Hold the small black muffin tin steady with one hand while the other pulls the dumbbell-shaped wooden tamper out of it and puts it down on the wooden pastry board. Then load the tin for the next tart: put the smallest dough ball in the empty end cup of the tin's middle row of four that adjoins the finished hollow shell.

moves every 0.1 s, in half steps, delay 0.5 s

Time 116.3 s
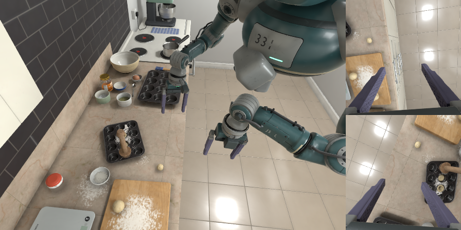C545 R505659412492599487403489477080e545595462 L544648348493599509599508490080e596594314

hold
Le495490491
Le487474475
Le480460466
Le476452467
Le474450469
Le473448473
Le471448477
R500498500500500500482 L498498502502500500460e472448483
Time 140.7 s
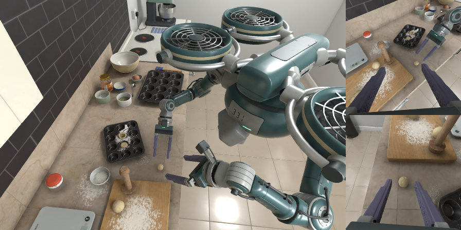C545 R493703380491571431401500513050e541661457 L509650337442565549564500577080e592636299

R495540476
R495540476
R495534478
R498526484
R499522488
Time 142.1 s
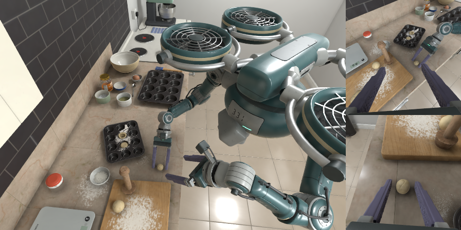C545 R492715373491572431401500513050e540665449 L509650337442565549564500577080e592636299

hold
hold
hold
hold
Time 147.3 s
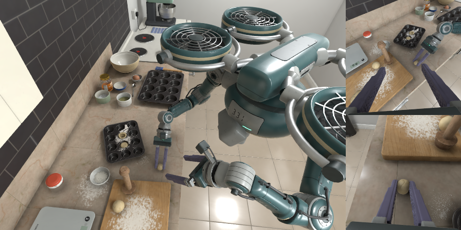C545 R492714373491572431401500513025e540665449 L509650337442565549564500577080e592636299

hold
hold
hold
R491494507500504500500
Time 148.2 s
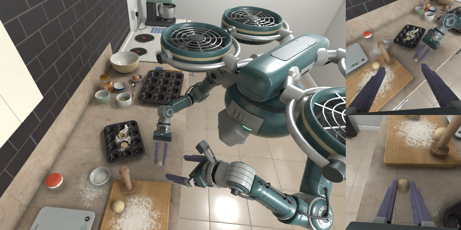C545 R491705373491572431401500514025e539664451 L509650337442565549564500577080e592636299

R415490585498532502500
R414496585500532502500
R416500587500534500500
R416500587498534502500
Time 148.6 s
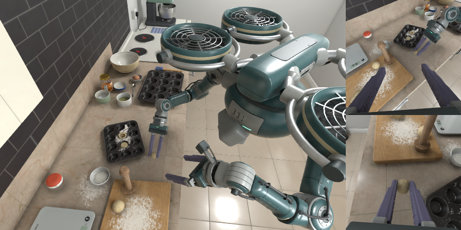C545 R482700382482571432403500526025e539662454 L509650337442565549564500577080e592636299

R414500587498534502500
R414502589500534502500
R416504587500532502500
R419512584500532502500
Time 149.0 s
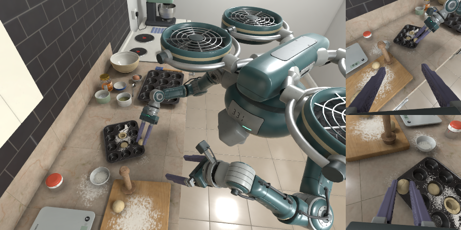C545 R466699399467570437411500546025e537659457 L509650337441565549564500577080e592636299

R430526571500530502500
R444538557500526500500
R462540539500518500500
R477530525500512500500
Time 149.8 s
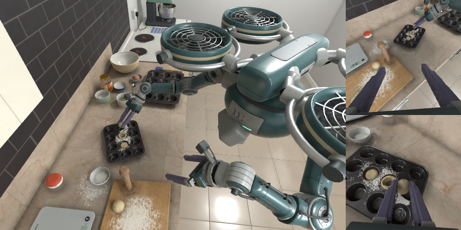C545 R436704430444568454437501578025e526656454 L509650337441565549564500577080e592636299

hold
R500506500
R500512500
R500514500
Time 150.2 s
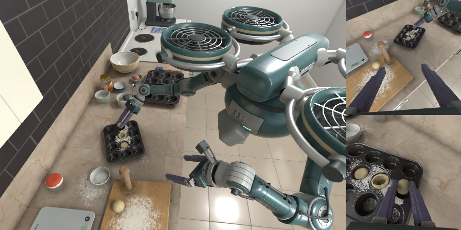C545 R434707432441568456441500581025e523656452 L508650337441565549564500577080e592636299

R500512500500500500510
hold
hold
hold
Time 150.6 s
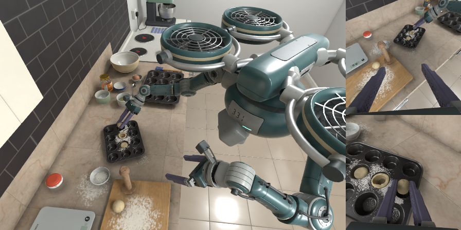C545 R434708432441568457441500581025e524656452 L508650337442565549564500577080e592636299

hold
hold
hold
R502490502
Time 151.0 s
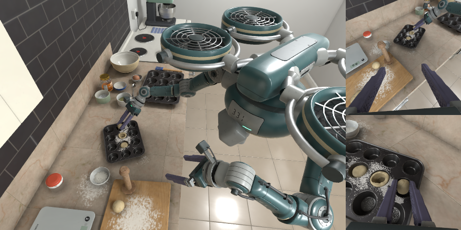C545 R434710432441568457441500581025e523657451 L509650337442565549564500577080e592636299

R507476505
R514454512
R524436519500500500540
R535422526500500500540
R544420531500500500540e544480551
R546424533498500500540
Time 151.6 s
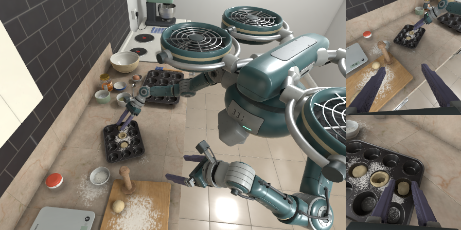C545 R434709432441568457441500581035e523657452 L509650337442565549564500577080e592636299

R542432531498498498540
R531450522498498498533
R520468516500500500500
R511486507
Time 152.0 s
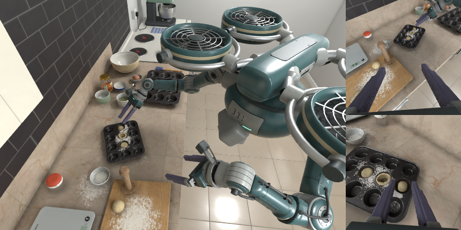C545 R439698436441568457441500581035e529655459 L508650337442565549564500577080e592636299

R504496502500500500500
R500500500
hold
hold
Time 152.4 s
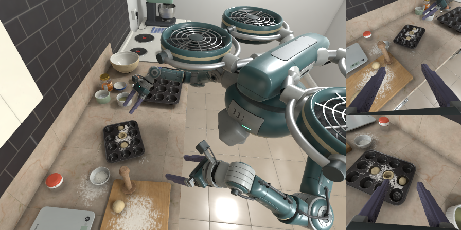C545 R447684442441568457441500581065e537652466 L509650337442565549564500577080e592636299

hold
hold
hold
hold
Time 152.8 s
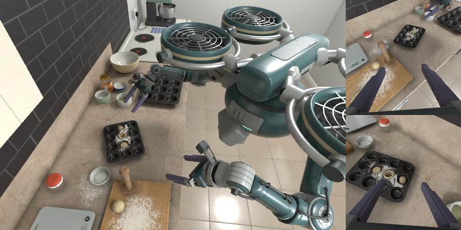C545 R448682442441568457441500581080e538651467 L508650337442565549564500577080e592636299

hold
hold
hold
hold
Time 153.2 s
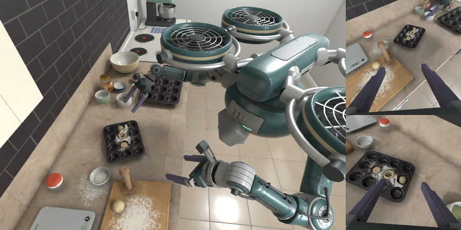C545 R448682442441568457441500581080e538651467 L509650337442565549564500577080e592636299

hold
hold
hold
hold
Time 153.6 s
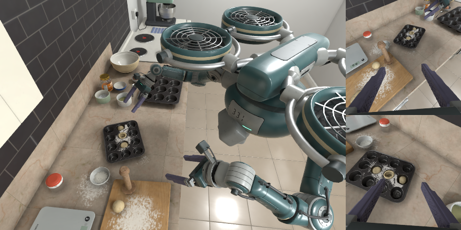C545 R448682442441568457441500581080e538651467 L509650337442565549564500577080e592636299

done
